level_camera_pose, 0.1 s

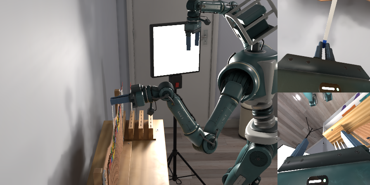R 275 423 1833, 0 100 0, -49 0 -87, 110. L -113 507 1282, -99 17 2, -2 0 -100, 11. Base. Camera 849, -1 35 94, 100 3 0
R569606708500600500451500413110 L472627571401517502498500400011 B500500500

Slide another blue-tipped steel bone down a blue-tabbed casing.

L472639571402518502498500400009
